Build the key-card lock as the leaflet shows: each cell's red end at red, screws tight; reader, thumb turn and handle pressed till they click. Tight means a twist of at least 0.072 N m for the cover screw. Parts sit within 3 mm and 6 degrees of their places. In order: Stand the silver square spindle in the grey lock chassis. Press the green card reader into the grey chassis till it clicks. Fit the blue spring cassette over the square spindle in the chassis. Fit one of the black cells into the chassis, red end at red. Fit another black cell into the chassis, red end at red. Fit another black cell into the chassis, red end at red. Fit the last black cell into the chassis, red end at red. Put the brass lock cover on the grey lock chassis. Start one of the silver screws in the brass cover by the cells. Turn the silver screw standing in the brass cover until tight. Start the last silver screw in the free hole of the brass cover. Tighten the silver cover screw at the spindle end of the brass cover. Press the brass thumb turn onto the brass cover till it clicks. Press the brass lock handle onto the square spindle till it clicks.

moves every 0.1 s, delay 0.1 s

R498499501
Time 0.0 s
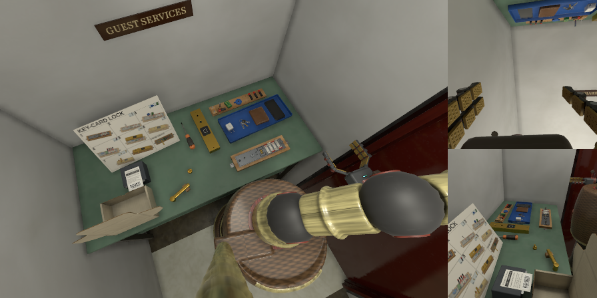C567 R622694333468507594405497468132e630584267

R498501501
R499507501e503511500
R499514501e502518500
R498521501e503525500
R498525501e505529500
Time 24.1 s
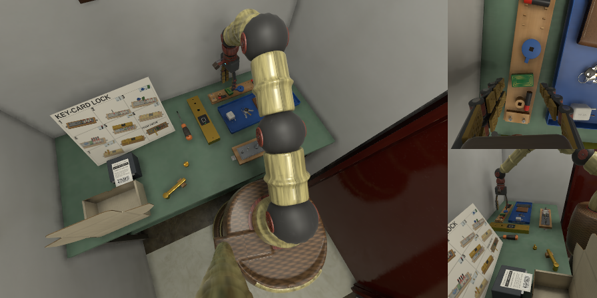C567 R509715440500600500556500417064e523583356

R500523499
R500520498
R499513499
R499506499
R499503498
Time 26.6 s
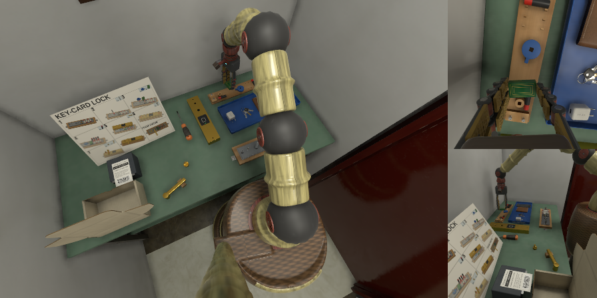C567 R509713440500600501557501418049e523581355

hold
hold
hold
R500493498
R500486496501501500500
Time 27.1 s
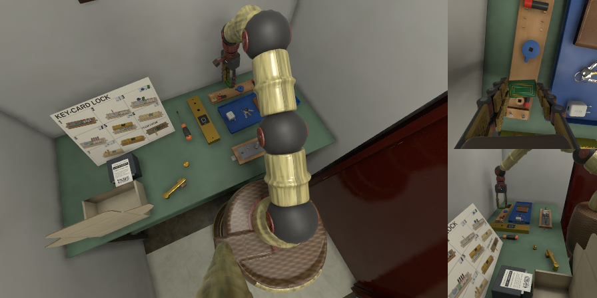C567 R509710440500600500557500418049e523580354

R503477491504501500500
R507473484508501501500
R514477473513502502500
R520486463516503503500
R524496457516503503500
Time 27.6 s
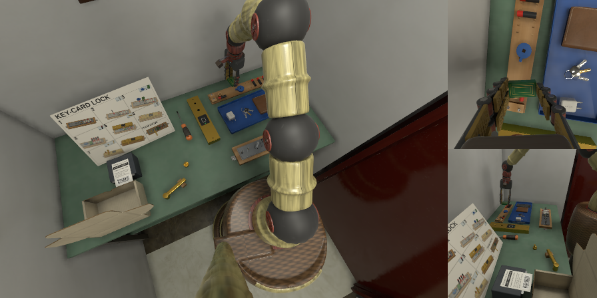C567 R512700434498599511555511417049e526565344

R525501455515503502500
R526504454509503500500
R525503453504503500500
R526502453499503499500
R526501452497503499500
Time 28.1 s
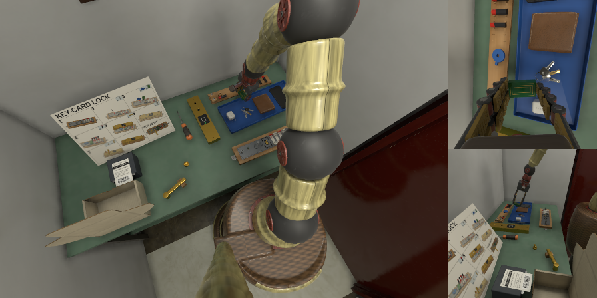C567 R525699411496594533550531419049e533548328

R525500452495504499500
R525500451494504498500
R525500451493504498500
R525499452492503498500
R525498452489503499500
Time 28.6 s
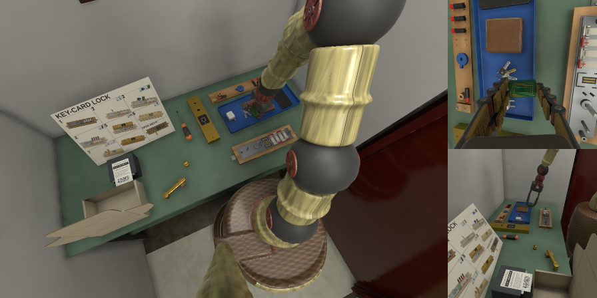C567 R540700383499597525545523413049e539541318

R525498452486503499500
R523501455486503499500
R520506461487502499500
R515514469490502500500e513505511
R511519479493502500500e512510518
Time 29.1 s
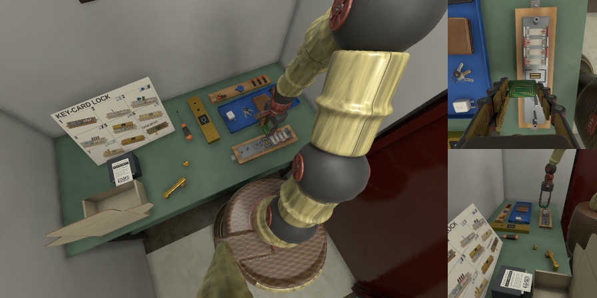C567 R552701361500600504541504409049e545538312

R506521488e509512520
R502519495e507512518
R500513498e505509513
R500507499e505506508
R499502499500501500500e504503504
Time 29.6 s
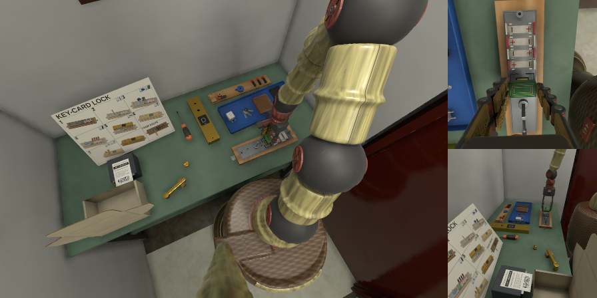C567 R554711355500600500539500408049e548543320

R499500499e504502502
Re504501501
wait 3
R499499500
hold
R498500500
R498500500
hold
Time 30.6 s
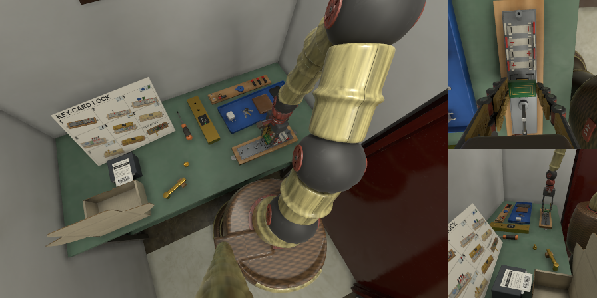C567 R554712356500600500538500408049e548544321

hold
R499501499
R499504499
R499508499
R499511500
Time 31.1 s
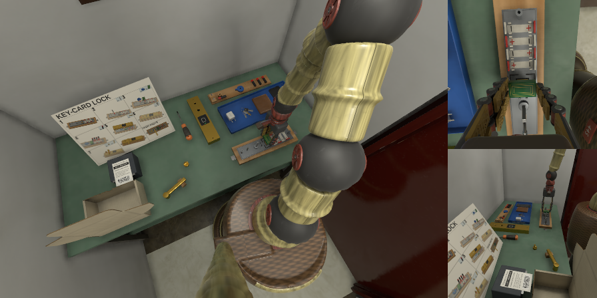C567 R554713356500600500538500408049e548545322

R499513500
R499513499
R499511499501499500500
R499507500
R499504500
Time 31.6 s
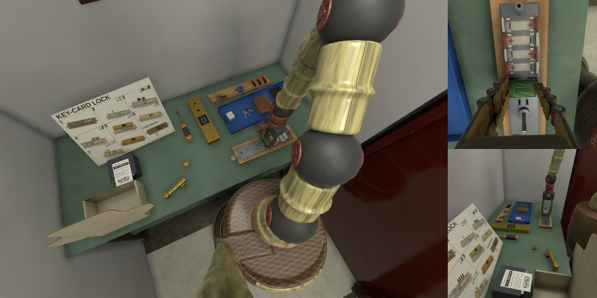C567 R554720356500600500539500408049e549549327

R499502499
hold
hold
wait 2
R499504500
R499507500
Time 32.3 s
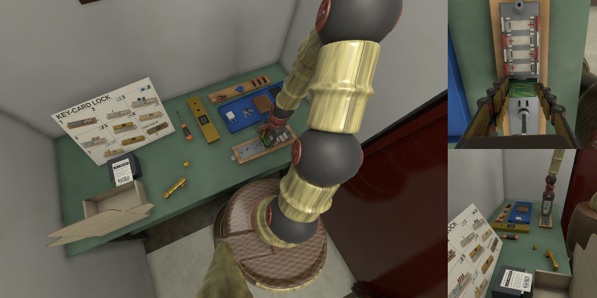C567 R554721356500600500539500408049e550550328

R499509500
R499512500
R499515500500500499500
R499517500
R499518500
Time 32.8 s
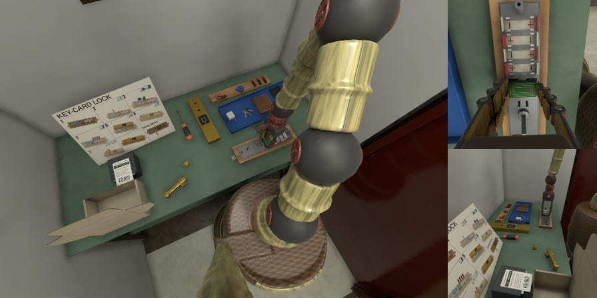C567 R555721357500600500539500408049e550551331

hold
hold
R499511500
R499507500
R499502500
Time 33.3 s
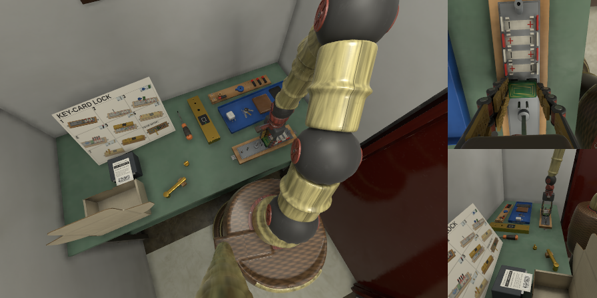C567 R555721357500600500539500408049e550551331

R499498500
R499497500
hold
hold
R499497500500500500511
hold
